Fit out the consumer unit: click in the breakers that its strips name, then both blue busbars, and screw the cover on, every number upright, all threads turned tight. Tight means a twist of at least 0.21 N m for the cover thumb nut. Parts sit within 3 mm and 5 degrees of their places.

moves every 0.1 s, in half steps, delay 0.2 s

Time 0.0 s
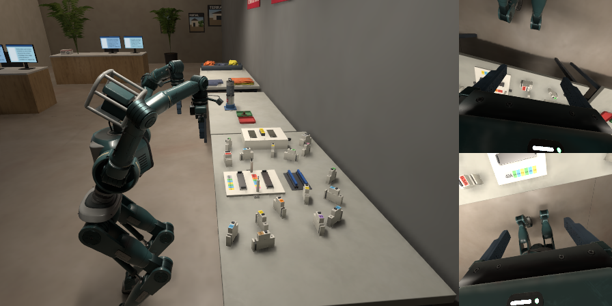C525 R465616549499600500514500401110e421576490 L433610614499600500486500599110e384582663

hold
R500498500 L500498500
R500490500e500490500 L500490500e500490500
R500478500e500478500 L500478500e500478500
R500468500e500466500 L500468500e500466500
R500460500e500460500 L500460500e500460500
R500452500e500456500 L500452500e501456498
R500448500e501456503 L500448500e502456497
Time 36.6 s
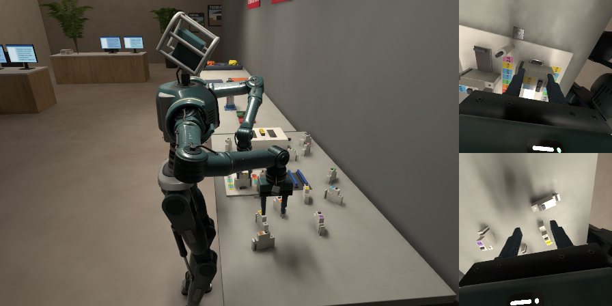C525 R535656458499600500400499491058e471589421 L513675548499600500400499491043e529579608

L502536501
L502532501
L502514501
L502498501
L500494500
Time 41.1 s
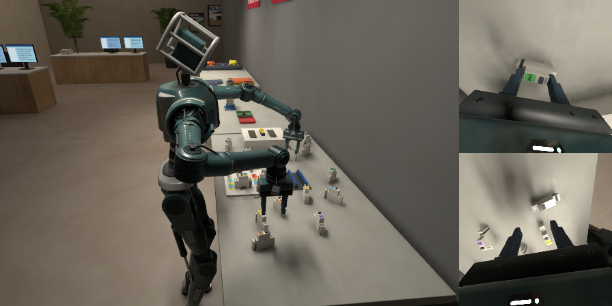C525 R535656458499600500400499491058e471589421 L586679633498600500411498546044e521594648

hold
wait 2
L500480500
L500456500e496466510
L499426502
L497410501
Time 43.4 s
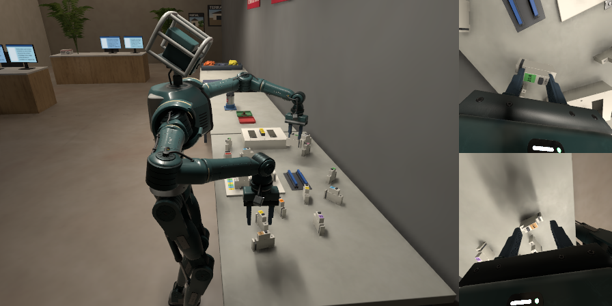C525 R516656438499600500400499500058e448589407 L583650607498600500416499554043e516577634

B467467461
B470470464
B474474468
R502500504499500502500 B480479475
B486485482
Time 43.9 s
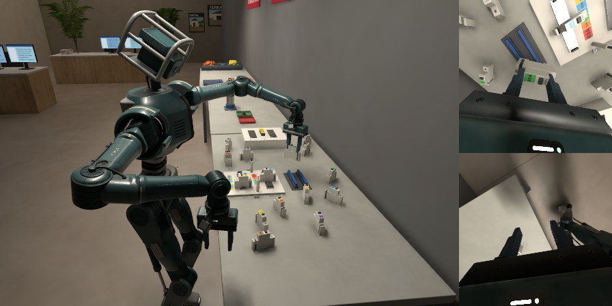C525 R483656412500600501401500514058e412589390 L573649570499600501424498565043e511577606

R502500501 B492492490
hold
hold
hold
hold
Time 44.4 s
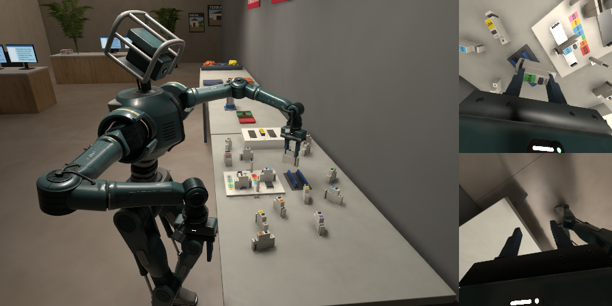C525 R475656407499600500402499517058e404589387 L570650561499600501427499568043e509577599

hold
hold
hold
L484490499500494500500
L461482499500484500500
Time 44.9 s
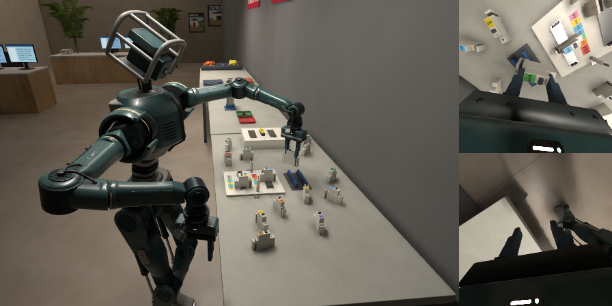C525 R475656407499600500402499517058e404589387 L570650561499600501427499568043e509577599

L427490500500470500500
L400506499500460500500
L381514499499454502500
L373514497501450503500e462478558
L368516496501446503500e465482549
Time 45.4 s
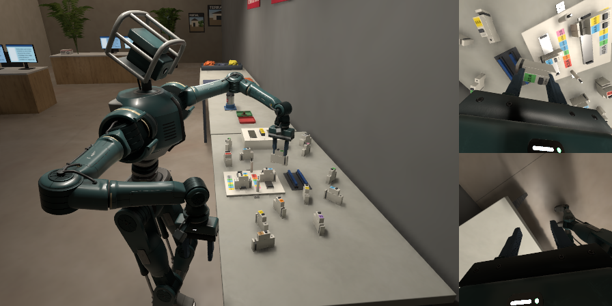C525 R475656407499600500402499517058e404589387 L553649561500600501413499549043e504573610

L373516497502448501500e467490546
L383514498499454502500e471500539
L401512497499460502500e478514531
L427508497501468503500e487516520
L449506499502478501500
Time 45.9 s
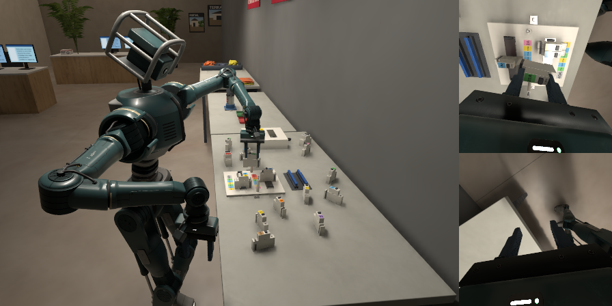C525 R475656407499600500402499517058e404589387 L518653560499600500400499502043e494570625

L474504500
hold
L498500499499500502500
hold
L500502500
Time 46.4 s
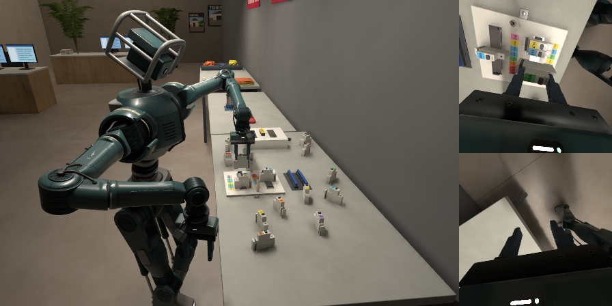C525 R475656407499600500402499517058e404589387 L511653560498600501400498493043e493572626

L504512498498498499500
L505526496
L503544495
L502556497
L501552498
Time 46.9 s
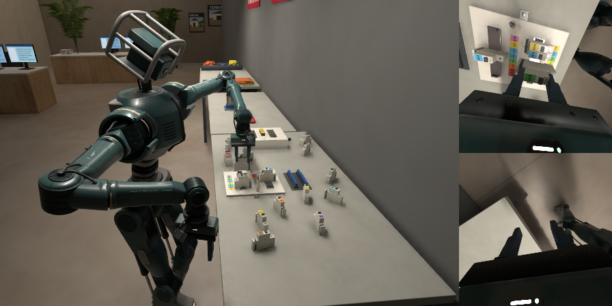C525 R475656407499600500402499517058e404589387 L512659559499600500400499492043e494574625

L499540497
L499526497e504522500
L501516498e502522501
L501508498e499514506
hold
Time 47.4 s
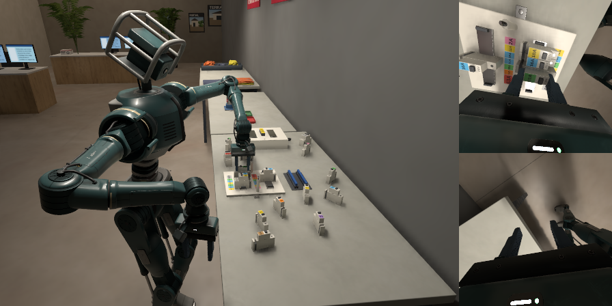C525 R475656407499600500402499517058e404589387 L512669558499600500400499492043e497580623

hold
L500498500498500499500
hold
hold
L500508500500500500500
L499516502
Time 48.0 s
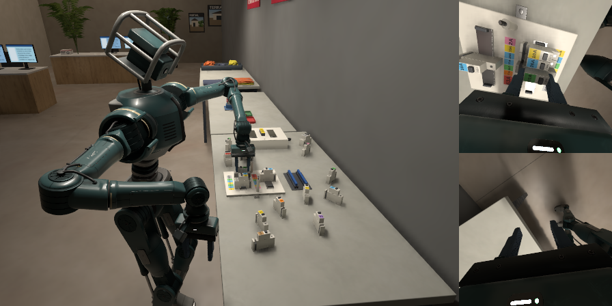C525 R475656407499600500402499517058e404589387 L512669558499600499400499491043e496581624

L497520501
L500520500
L501524498
L500528500
L500530500
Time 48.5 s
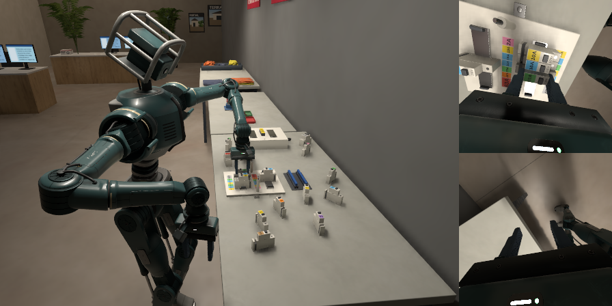C525 R475656407499600500402499517058e404589387 L512674559499600500400499491043e497584623

L500536500
L499538502
L499534502
L499516502
L499500502
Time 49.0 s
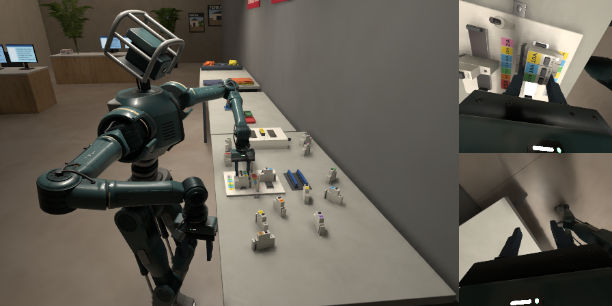C525 R474656407499600500402499517058e404589387 L512675559499600500400499491043e498585622

L499496502
hold
L500494500
hold
L500496500500500500515
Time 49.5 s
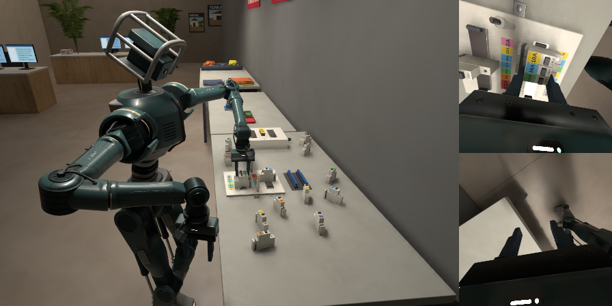C525 R475656406499600500402499517058e404589387 L512675559499600500400499491043e497585623

hold
hold
hold
L498496499
L500478493500496500500e501484498
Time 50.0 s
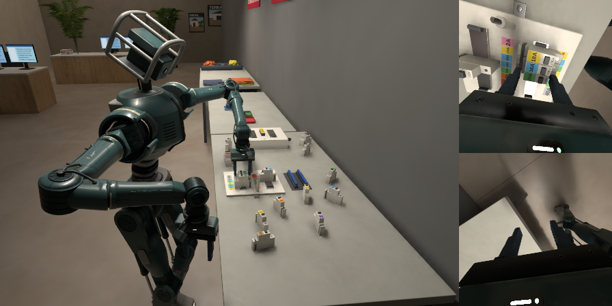C525 R475656407499600500402499517058e404589387 L512675559499600500400499491058e497584623

L503462480500486500500e506478490
L509466447499464502500e526482462
L516480413499442502500
L523490387502428501500
L524496378502420501500
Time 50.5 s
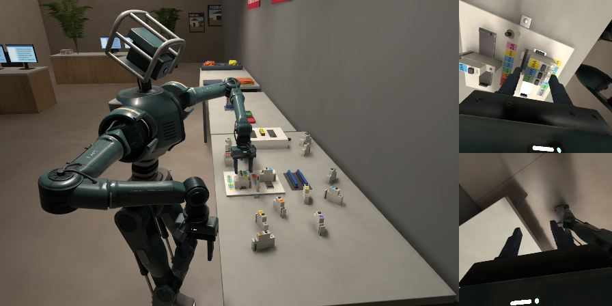C525 R475656407499600500402499517058e404588387 L514668548499600499406499467058e502581615

L520500376500418500500
L520500376498418499500e530510387
L523500375498418499500e520508383
L525498376500418500500
L523498375500416500500
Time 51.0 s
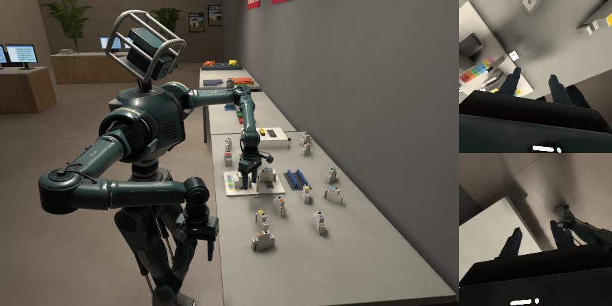C525 R475656407499600500402499517058e404589387 L519668519499600500446500416058e511584590

L522500380498418499500
L520500392498428499500
L518502410500440500500
L512508435500456500500
L509512459498472499500
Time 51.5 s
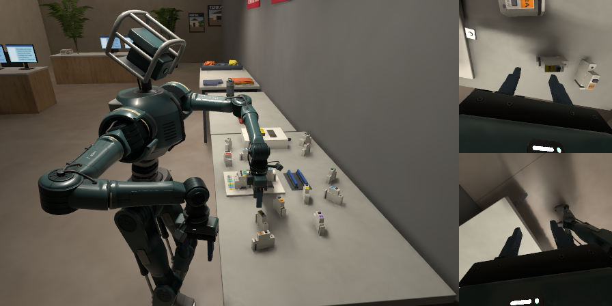C525 R475656407499600500402499517058e404589387 L525667487499600500515500401058e511588559

L506510483498486499500
L503504495
hold
hold
L504520500501500498500
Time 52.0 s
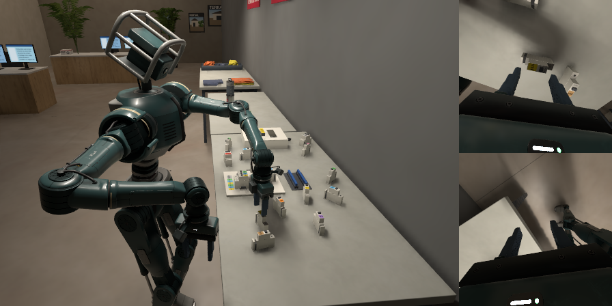C525 R475656407499600500402499517058e404589387 L527669480499600500533500406058e507592548

L508540498
L506546499501498498500
L503540499501498498474
L500526500500500500500
L500512500
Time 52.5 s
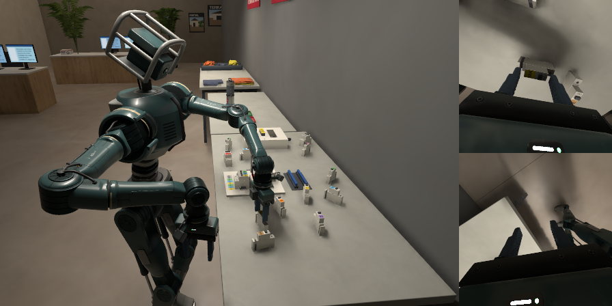C525 R475656407499600500402499517058e404589387 L528678479500600501534501406054e506597546

L500504500
hold
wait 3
L500480500
L500454504500502500500
L497420517500510500500
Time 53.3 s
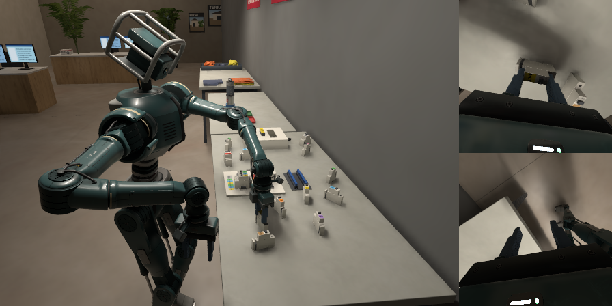C525 R475656407499600500402499517058e404589387 L527679479500600501533501406043e506597546

L493404534500520500500
L488410565500540500500
L482430594500558500500
L478458616500572500500
L476482626502578501500
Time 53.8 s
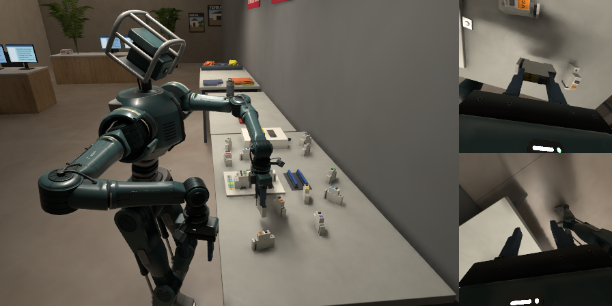C525 R475656406499600500402499517058e404589387 L526658489500600500512500401043e511583563

L476496631502580501500e495480626
L476500631502580501500
L476500631502582501500
L476500631502582501500
L477500629500580500500
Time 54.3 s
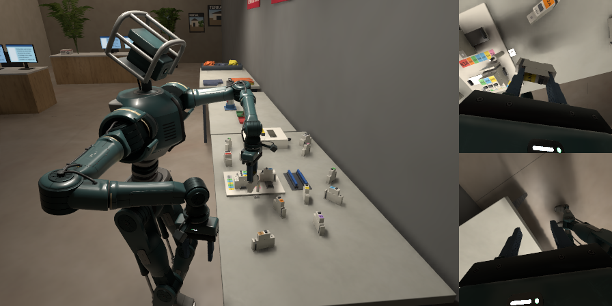C525 R475657407499600500402499517058e404589387 L520654519500600499451500413043e511578590

L477500629500580500500
L480500617502572501500e435500605
L481500599502562501500e438498582
L485500573502546501500
L490500550502532501500
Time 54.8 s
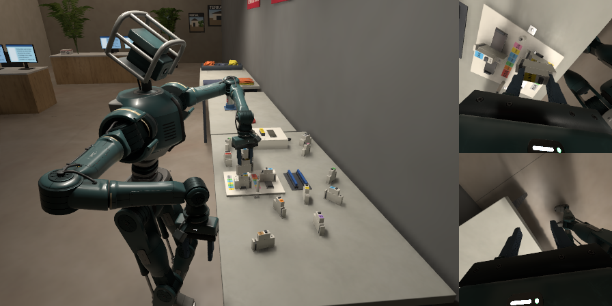C525 R475656407499600500402499517058e404589387 L513654555499600499404499472043e494578626

L496500526501516498500
L499500509
L500500500500500500500
hold
hold
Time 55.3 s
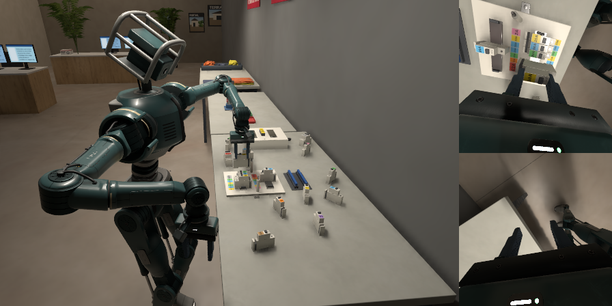C525 R475656407499600500402499517058e404589387 L511654564500600499400500491043e488579632

L502510501
L502522501
L503540499
L501554498
L499560497
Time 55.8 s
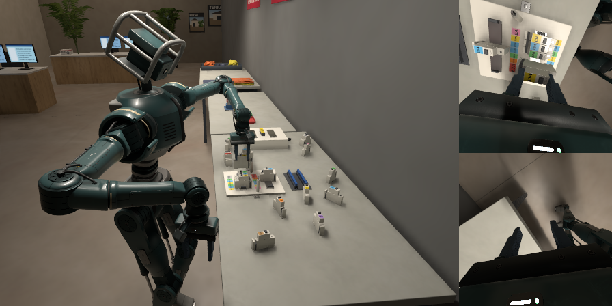C525 R475656407499600500402499517058e404589387 L512657564499600499400499491043e490581631

L499556497500498500500
L499548497
L501536498
L500532500
L500530500e508508491
